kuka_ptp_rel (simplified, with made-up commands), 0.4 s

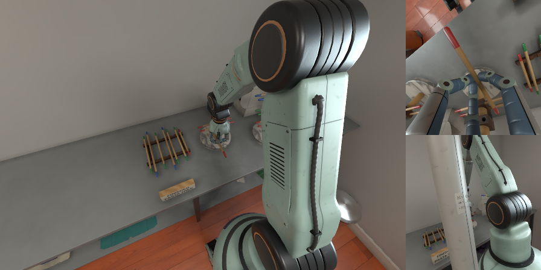R joints 6 22 117 -8 36 -28, 429 -65 181, 1 -9 -100, 88 48 -4, 6, tips 0 -8 147, 16 9 147, -7 3 146. Torso joints 319. Base. Head -22 50. Camera 39 181 766, 59 -24 -77, -38 -93 0

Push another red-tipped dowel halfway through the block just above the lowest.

PTP_REL {A1 2.40, A2 -0.48, A3 1.36, A4 -6.49, A5 -1.09, A6 3.14}
GRIP(0.0)
SET_index({index_x 0.9, index_y 0.7, index_z 0.8})
